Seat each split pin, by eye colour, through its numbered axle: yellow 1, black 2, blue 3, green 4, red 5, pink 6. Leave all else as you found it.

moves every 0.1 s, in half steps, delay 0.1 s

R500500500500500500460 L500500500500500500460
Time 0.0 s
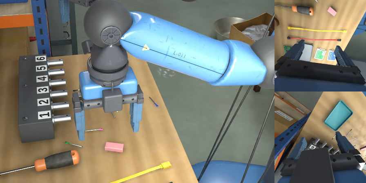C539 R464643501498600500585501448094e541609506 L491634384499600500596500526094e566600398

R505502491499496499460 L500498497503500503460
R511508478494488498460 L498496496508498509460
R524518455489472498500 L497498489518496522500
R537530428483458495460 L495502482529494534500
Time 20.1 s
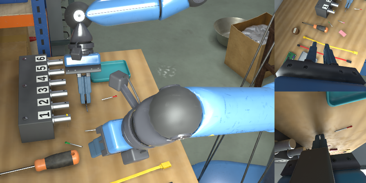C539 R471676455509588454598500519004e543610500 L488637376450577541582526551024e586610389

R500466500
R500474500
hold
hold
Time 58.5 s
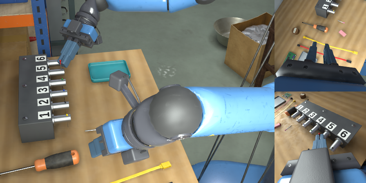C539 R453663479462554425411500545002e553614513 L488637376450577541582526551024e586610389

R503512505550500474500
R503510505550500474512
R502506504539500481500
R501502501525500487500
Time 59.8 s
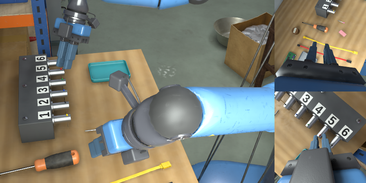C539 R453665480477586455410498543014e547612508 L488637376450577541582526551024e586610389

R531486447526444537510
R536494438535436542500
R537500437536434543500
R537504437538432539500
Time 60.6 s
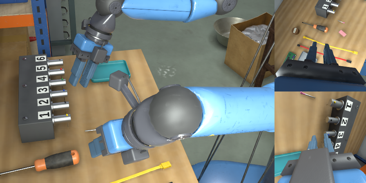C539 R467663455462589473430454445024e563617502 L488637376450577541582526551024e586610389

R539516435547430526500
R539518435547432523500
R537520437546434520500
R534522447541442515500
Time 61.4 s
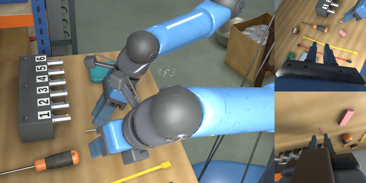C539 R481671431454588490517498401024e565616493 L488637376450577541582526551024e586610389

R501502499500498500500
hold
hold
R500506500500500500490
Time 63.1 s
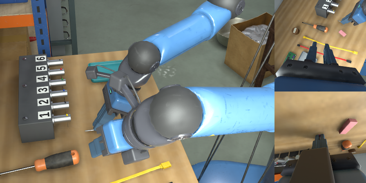C539 R482677430454588491520500402004e564616493 L488637376450577541582526551024e586610389

R500472500
R500468500
R500480500
hold
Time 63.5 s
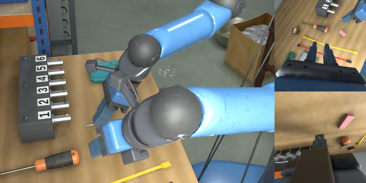C539 R482671430454588491520500402004e565616493 L488637376450577541582526551024e586610389

R500498500
hold
R500498500499502499500
R496488507494508500500
R490474518487518502500
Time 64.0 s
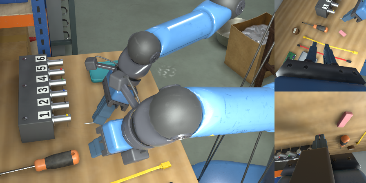C539 R482670430454588491520500402004e565616493 L488637376450577541582526551024e586610389

R478464542473538503500
R467458564459556504500
R462462576449564506500
R462468579445568505500
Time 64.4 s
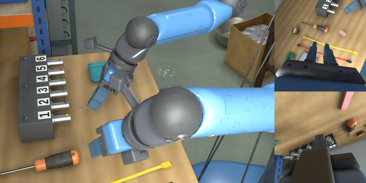C539 R477663439449585486492480402004e568617498 L488637375450577541582526551024e586610389

R463474574444566503500
R463478572442564502500
R466482569439562499500
R467484567438560498500
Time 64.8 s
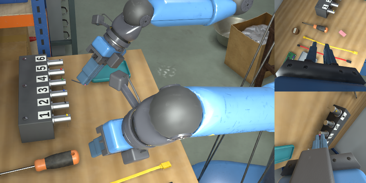C539 R469657456438576479450442435004e575618506 L488637376450577541582526551024e586610389

R470488564436558497500
R471490560433556494500
R472492555432554493500
R473496554431552490500
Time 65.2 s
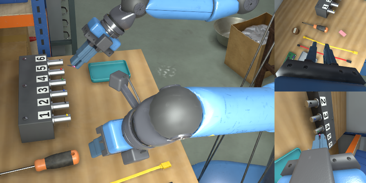C539 R462654470430566473432427498004e580618509 L488637376450577541582526551024e586610389

R473496551430550488500
R474496547428548487500
R474498544430546486500
R474500541430544486500
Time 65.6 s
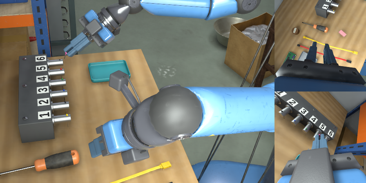C539 R456653482423556468438449560004e581618509 L488637376450577541582526551024e586610389

R478504534438536485500
R482506527451528489500
R488508516467518492500
R495508509480510495500
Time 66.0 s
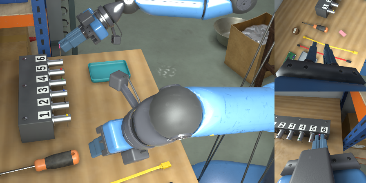C539 R451654490419548466457491590004e578618509 L488637376450577541582526551024e586610389

R499504504491504498500
hold
R501500499500500500500
hold
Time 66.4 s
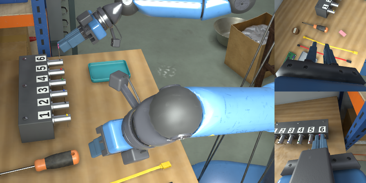C539 R450655491419547465461500592004e577618509 L488637376450577541582526551024e586610389

R500500500
R499502501
R499504501
R500506500
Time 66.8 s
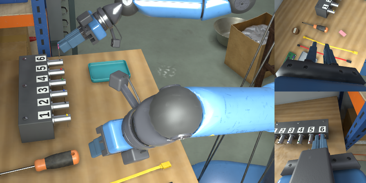C539 R450655491419547465461500592004e577618509 L488637376450577541582526551024e586610389

R501508501
R503510500
R501510499
R501508499
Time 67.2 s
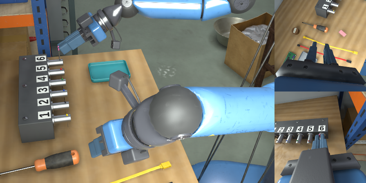C539 R450657491419547465461500592004e577618509 L488637376450577541582526551024e586610389

R500508500
hold
hold
hold
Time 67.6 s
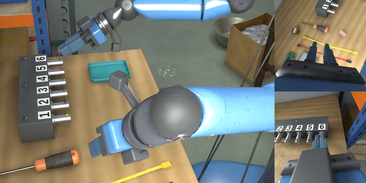C539 R450659491419547465461500592004e577618509 L488637376450577541582526551024e586610389

R501508499502500494500
R501516499506500487500
R503520500511498472500
R504520501517500457500
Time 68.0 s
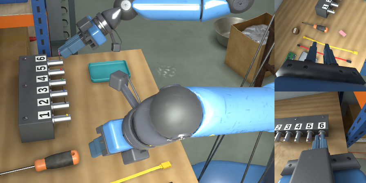C539 R450661490421551466461500592004e576618509 L488637376450577541582526551024e586610389

R503518503522500448500
R503514503524500449510
R503508503519500461500
R503504503511500475500
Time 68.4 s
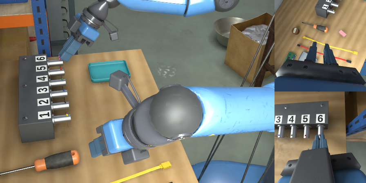C539 R451665491444580476461500592004e564617508 L488637376450577541582526551024e586610389

hold
R501498499500500497500
R501498499
hold
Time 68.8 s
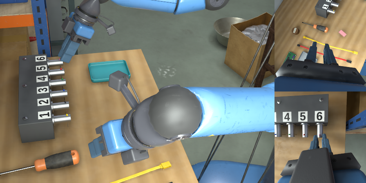C539 R451665491454586480461500592014e558616507 L488637376450577541582526551024e586610389

R500500500
hold
hold
hold
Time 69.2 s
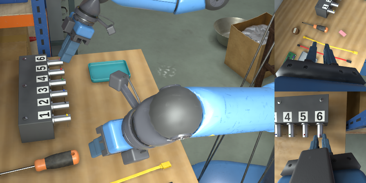C539 R451665491454586480461501592014e558616507 L488637376450577541582526551024e586610389

R503486500
R509468502500498503500
R526446507498498509500
R545432510495500514540
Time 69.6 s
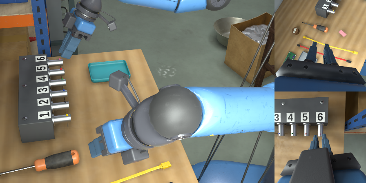C539 R453660491452585479460500592014e559616508 L488637376450577541582526551024e586610389

R550438510493500517540
R547452510491500516540
R535470509494502510540
R522484506496502507500
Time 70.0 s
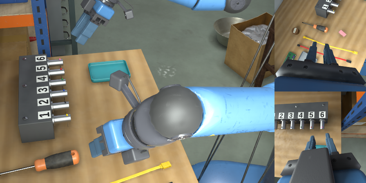C539 R463648494443578475460500592041e574618509 L488637376450577541582526551024e586610389

hold
hold
R500500500
hold
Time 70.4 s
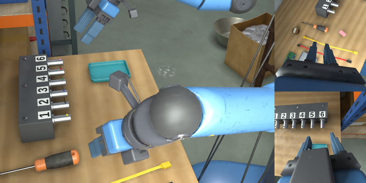C539 R465647494441577475461500592060e578618509 L488637376450577541582526551024e586610389

hold
hold
hold
hold
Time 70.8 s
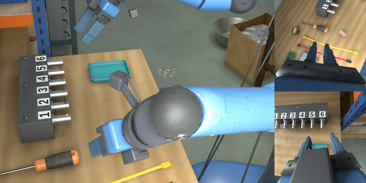C539 R465647494441577475461500592060e578618509 L488637376450577541582526551024e586610389

hold
hold
hold
hold
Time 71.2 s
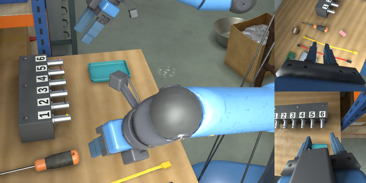C539 R465647494441577475461500592060e578618509 L488637376450577541582526551024e586610389

hold
hold
hold
hold
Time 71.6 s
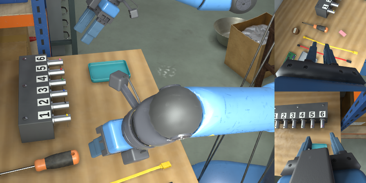C539 R465647494441577475461500592060e578618509 L488637376450577541582526551024e586610389

done
